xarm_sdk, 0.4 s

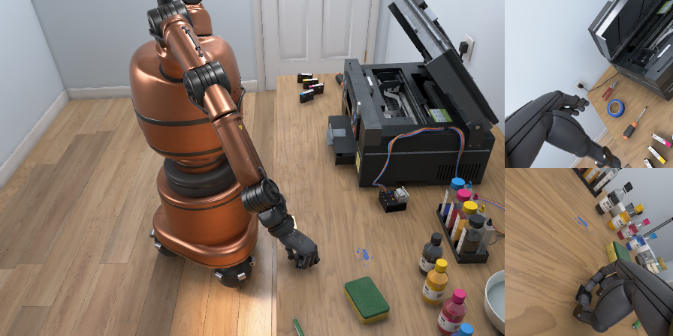R 385 -706 2, -3 -6 -100, 90 -43 0, 3, tips 14 26 90, 16 46 91, 5 36 56, -8 34 50. L 468 181 427, 0 0 -100, -100 0 0, 81, tips 13 10 103, 18 -89 104, 3 -89 105, -11 -90 102. Camera 352 -1403 855, -8 79 -61, 100 4 -7
right.set_servo_cartesian([385.3, -706.2, 1.6, -179.9, 4.1, 64.4])
right.set_gripper_position(29)
right.move_thumb(14.4, 25.9, 90.2)
right.move_index(15.6, 46.2, 90.8)
right.move_middle(5.0, 36.2, 55.7)
right.move_ring(-8.4, 34.1, 50.2)
left.set_servo_cartesian([467.7, 180.6, 426.9, 180.0, 0.0, -90.0])
left.set_gripper_position(850)
left.move_thumb(12.6, 10.3, 103.3)
left.move_index(17.7, -89.0, 104.3)
left.move_middle(3.4, -89.5, 105.3)
left.move_ring(-10.6, -90.1, 102.1)

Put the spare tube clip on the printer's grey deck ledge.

right.set_servo_cartesian([386.5, -706.8, 9.9, -179.9, 4.1, 64.3])
right.set_gripper_position(0)
right.move_thumb(14.4, 28.3, 88.7)
right.move_index(15.9, 44.1, 89.4)
right.move_middle(5.0, 37.3, 54.2)
right.move_ring(-8.4, 35.1, 48.7)
left.set_servo_cartesian([468.2, 180.4, 426.8, 180.0, 0.0, -90.0])
